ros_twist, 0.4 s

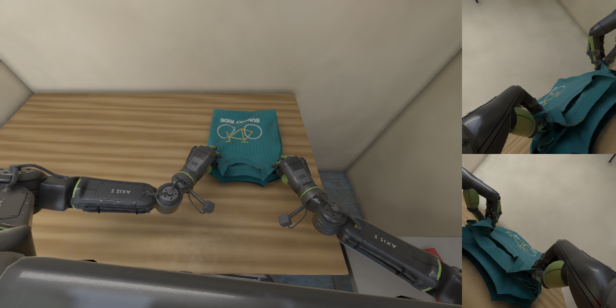R 440 -111 85, 61 29 -74, 67 32 67, 0, tips 15 40 125, 22 51 126, 2 49 126, -13 47 122, -28 49 109. L 455 92 85, 62 -26 -74, -68 28 -68, 1, tips 15 -36 124, 22 -54 126, 4 -52 127, -12 -47 122, -27 -49 109. Base. Head 6 54. Camera 94 7 625, 58 6 -81, 10 -100 0

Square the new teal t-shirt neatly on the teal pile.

right_twist: {linear: {x: -0.004, y: -0.002, z: -0.004}, angular: {x: 0.02, y: -0.02, z: 0.02}}
right_gripper: {position: 0.001}
right_thumb: {thumb_x: 0.000, thumb_y: 0.000, thumb_z: 0.000}
right_index: {index_x: 0.000, index_y: 0.000, index_z: 0.000}
right_middle: {middle_x: 0.000, middle_y: 0.000, middle_z: 0.000}
right_ring: {ring_x: 0.000, ring_y: 0.000, ring_z: 0.000}
right_little: {little_x: 0.000, little_y: 0.000, little_z: 0.000}
left_twist: {linear: {x: 0.000, y: 0.002, z: -0.004}, angular: {x: 0.00, y: 0.00, z: 0.00}}
left_gripper: {position: 0.000}
left_thumb: {thumb_x: 0.000, thumb_y: 0.000, thumb_z: 0.000}
left_index: {index_x: 0.000, index_y: 0.000, index_z: 0.000}
left_middle: {middle_x: 0.000, middle_y: 0.000, middle_z: 0.000}
left_ring: {ring_x: 0.000, ring_y: 0.000, ring_z: 0.000}
left_little: {little_x: 0.000, little_y: 0.000, little_z: 0.000}
cmd_vel: {linear: {x: 0.000, y: 0.000}, angular: {z: 0.000}}
head: {pan: 0.00, tilt: 0.00}
